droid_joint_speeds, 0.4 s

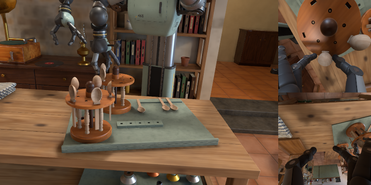R joints 128 70 -122 124 -63 1 30, 521 -297 281, 38 20 -90, -41 91 3, 44, tips 0 -32 144, 23 103 129, 0 30 147, -23 103 129. L joints 109 -8 -122 74 -64 29 -11, 542 -58 183, -4 5 -100, 100 -6 -4, 41, tips 0 30 145, 23 -100 131, 0 -29 146, -23 -101 131. Torso joints 822. Base. Camera 1376 484 451, -86 -36 -35, -41 91 6

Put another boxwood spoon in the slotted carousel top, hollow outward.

[0.00, -0.01, 0.00, 0.00, 0.00, 0.00, 0.01, 0.65, 0.000, 0.000, 0.000, 0.000, 0.000, 0.000, 0.000, 0.000, 0.000, 0.000, 0.000, 0.000, 0.29, 0.06, 0.08, 0.11, -0.07, 0.23, -0.08, 0.67, 0.000, 0.000, 0.000, 0.000, -0.002, -0.003, 0.000, 0.000, 0.000, 0.000, -0.002, -0.001, 0.001, 0.000, 0.000, 0.000]
